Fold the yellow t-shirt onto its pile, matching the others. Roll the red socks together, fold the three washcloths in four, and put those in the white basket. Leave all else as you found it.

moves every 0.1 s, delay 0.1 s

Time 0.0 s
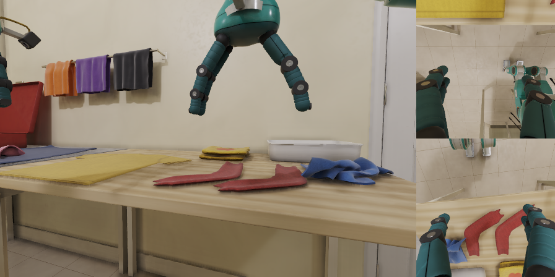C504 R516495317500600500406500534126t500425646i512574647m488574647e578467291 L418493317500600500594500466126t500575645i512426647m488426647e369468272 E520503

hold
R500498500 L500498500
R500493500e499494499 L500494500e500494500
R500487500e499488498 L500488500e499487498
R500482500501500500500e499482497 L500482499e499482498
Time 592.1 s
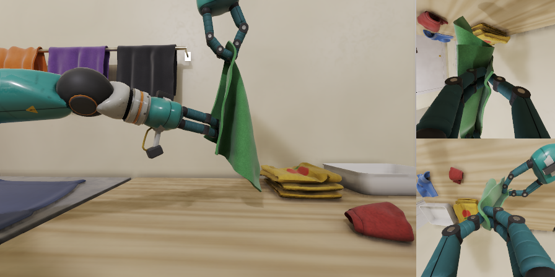C500 R512454349526596514403524509000t500492646i512504647m488505647e539426285 L502495349580521556443499582001t500511647i512494648m488493648e386491288 E506500

Lt500480490m500514493
hold
hold
hold
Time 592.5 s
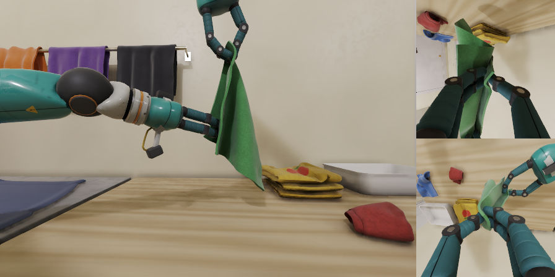C500 R512454349526596514403524509000t500492646i512504647m488505647e539426285 L502495349580521556443499582000t500510647i512494648m488493648e386491288 E506500

hold
hold
hold
hold
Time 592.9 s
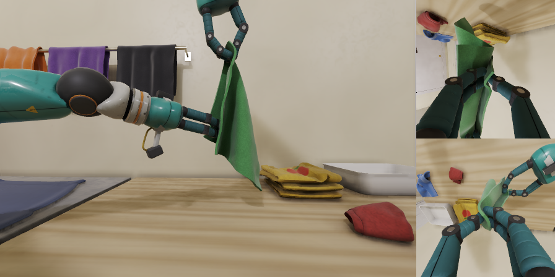C500 R512454349526596514403524509000t500492646i512504647m488505647e539426285 L502495349580521556443499582000t500510647i512494648m488493648e386491288 E506500

hold
hold
hold
R501500498500495501500 L498499498499501502500
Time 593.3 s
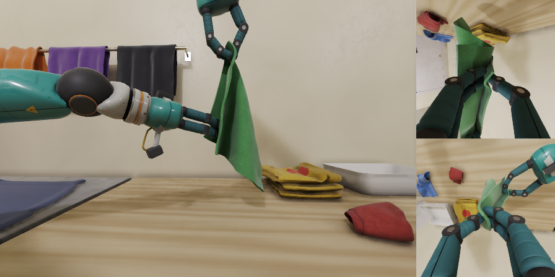C500 R512454349526596514403524509000t500492646i512504647m488505647e539426285 L502495349580521556443499582000t500510647i512494648m488493648e386491288 E506500

R502500496499489501500 L496498496499502504500
R504499494499488500500e521490497 L495497495499502506500
R504500494499488500500e520490496 L494497495499502507500
R504500493499488501500 L493496495499503507500
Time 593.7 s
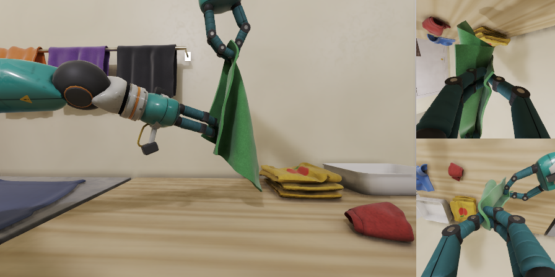C500 R513454347523596516403524496000t500492646i512504647m488505647e546423285 L501495347580526554445497583000t500510647i512494648m488493648e384485288 E506500

R504501493499487501500 L492496495498503508500
R504501493499487500500 L492495495498503508500
R504501492499488500500 L491495494498504509500
R505502492499488501500 L491496493498504509500
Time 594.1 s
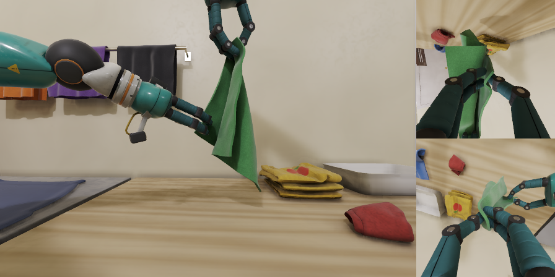C500 R515454344519596519406523475000t500492646i512504647m488504647e557420283 L497493345578537549449493586000t500510647i512494648m488493648e382471286 E506500

R505502492499488501500 L492495493499504510500
R505503491499488501500 L492495493498504510500
R505503491499488500500 L492494493498504510500e500482496
R506504491499488500500 L492494492498504511500e501485498
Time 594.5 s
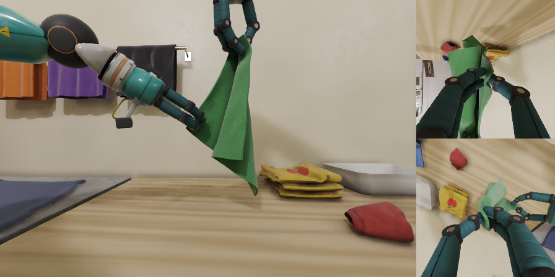C500 R517455341515597521411522460000t500492646i512504647m488504647e564419283 L493492342575548545455488589000t500510647i512494648m488493648e381465284 E506500

R506504490499488500500 L492493492498504511500e503489500
R506505490499487501500 L492493492498505511500
R505506491499487501500e518500496 L493493492498505511500
R506506491499488500500 L494493491498505511500
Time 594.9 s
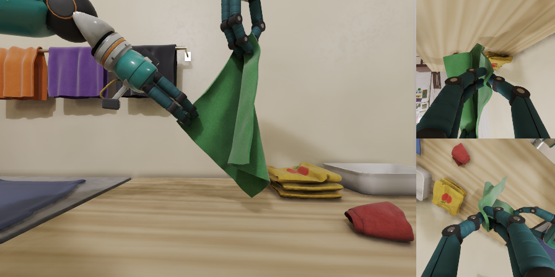C500 R519457336510597522420521444000t500492646i512504647m488504647e572420282 L489489338569562538463484592000t500510647i512494648m488493648e382459284 E506500

R506506490499488500500 L494492491498504512500
R506507490499488500500 L494492492498504512500
R506508490499488501500 L495493492498505511500
R505508490498488501500 L496493492498505511500
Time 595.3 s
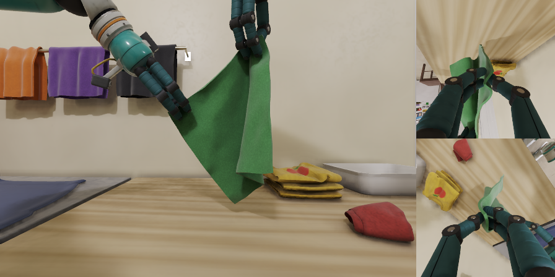C500 R522460332506597522432520429000t500492646i512504647m488504647e580420280 L486486335559574532473481594000t500510647i512494648m488493648e384456285 E506500

R506509491498488500500 L497493492498504512500
R506509491499487500500 L498494491498504511500
R506509491499488500500e515504496 L498494492497504511500
R505509491499488500500e514503495 L499494492498504511500
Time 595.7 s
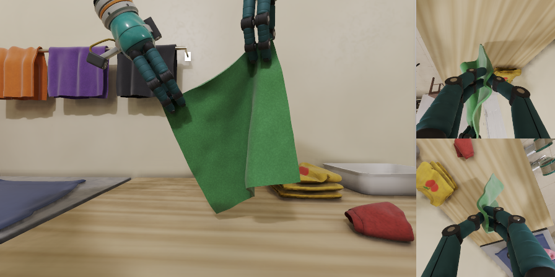C500 R524464328501598521447518417000t500492646i512504647m488504647e587423280 L484483331548584526483480596000t500510647i512494648m488493648e389452289 E506500

R505510491499488501500 L499493492498504511500
R505510491499488501500 L500494492498504510500
R505510492499487500500 L501494492498504510500
R505510492499487500500 L501495492498504509500
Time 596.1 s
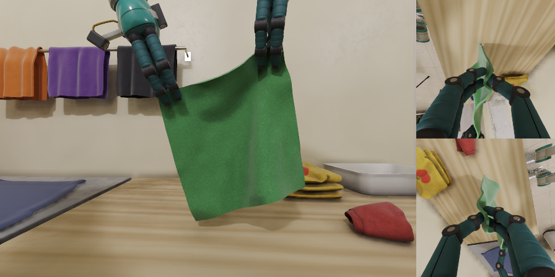C500 R526468324497598519462517409000t500492646i512504647m488504647e593426278 L484481327535591521492481598000t500510647i512494648m488493648e395448292 E506500

R505510492499488500500 L502496493499503509500
R504509493499488501500 L502497494499503509500
R504509494499488501500 L502496494499503508500
R504509494499491500500 L503496494499503507500
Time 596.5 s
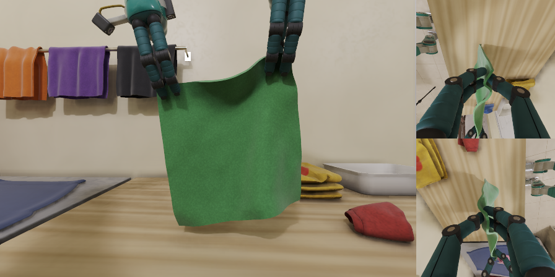C500 R528473320493598517481515403000t500492646i512504647m488504647e598429278 L484479324523596517499483598000t500510647i512494648m488493648e401445296 E506500

R503508494499494500500 L503497494498503507500
R503507495 L503498495498502506500
R502507496e504499496 L503498496499502505500
R501504497e502498497 L501499497
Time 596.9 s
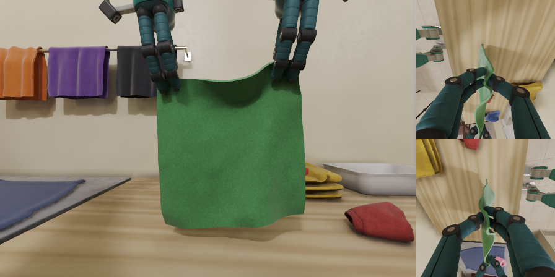C500 R530476318491598515490514402000t500492646i512504647m488504647e602432277 L485478321514598514505485599000t500510647i512494648m488493648e407442298 E506500

hold
R500500500
hold
hold
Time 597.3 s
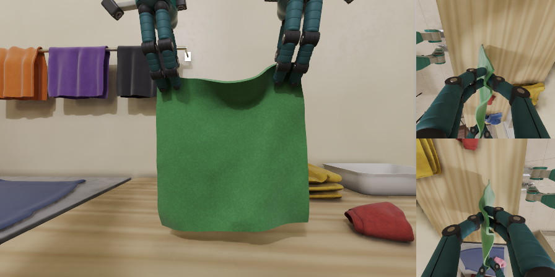C500 R530477317491598515490514401000t500492646i512504647m488504647e602431276 L485477321512598514506486599000t500510647i512494648m488493648e408442298 E506500

hold
R500500500501500500500
hold
hold
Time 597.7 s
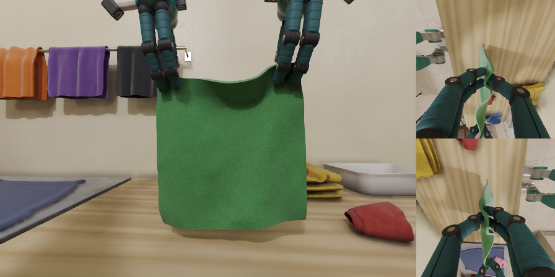C500 R530477317491598516490515402000t500492646i512504647m488504647e602431276 L485477321512598514506486599000t500510647i512494648m488493648e408442298 E506500

hold
hold
hold
hold
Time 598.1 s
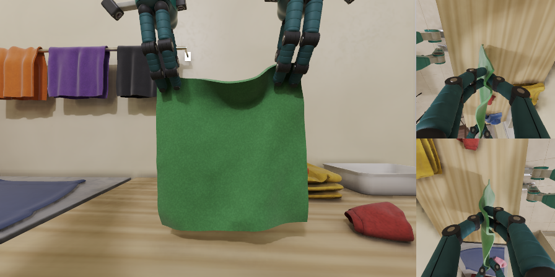C500 R530477317491598516490515402000t500492646i512504647m488504647e602431276 L485477321512598514506486599000t500510647i512494648m488493648e408442298 E506500

R500509503 L500506503500500501500
R501518506499500499500 L501512505499501501500
R501521507 L501515507e501504502
R501519507499500500500 L500514508499500500500
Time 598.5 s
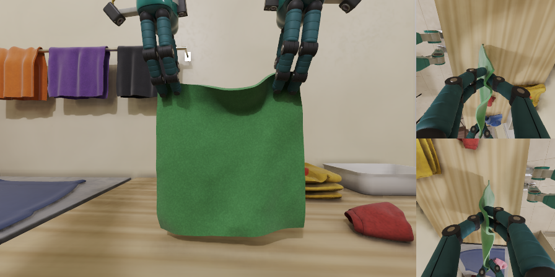C500 R530481318491598515490514402000t500492646i512504647m488504647e602433277 L485480322511599513507486599000t500510647i512494648m488493648e408443299 E506500

R501516507499500500500 L500511508499500501500
R501513509499500500500 L500510508499500501500
R501511510498499500500 L500510509499500500500
R501509510 L501509510498500500500
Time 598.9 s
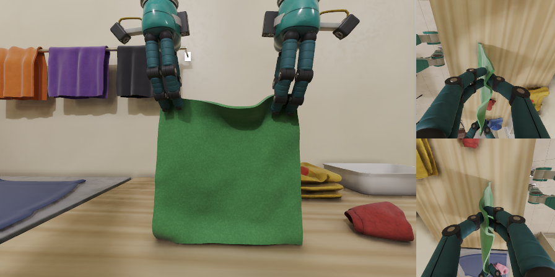C500 R531488321491599514490513401000t500492646i512504647m488504647e602437280 L485485325510599511507488599000t500510647i512494648m488493648e409445300 E506500

R501508511498500499500 L501507511498500501500
R501507512498500499500e494501505 L501506512498500501500
R501506513498500500500 L501506513498500501500
R501505513498500500500 L500506513498500500500
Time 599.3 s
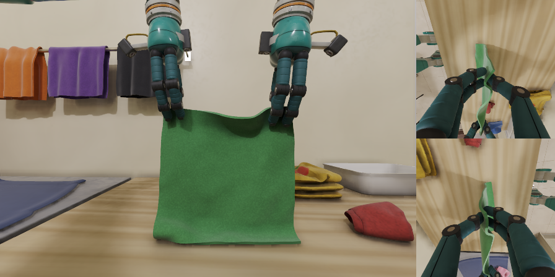C500 R531492326492599510491509401000t500493646i512504647m488504647e600439282 L485489330509599508508491599000t500510647i512494648m488493648e411447302 E506500

R502506513498500500500 L500506513498500500500
R501505513498500500500 L501506513498500501500
R502506513 L501507513
R502507512 L500507512
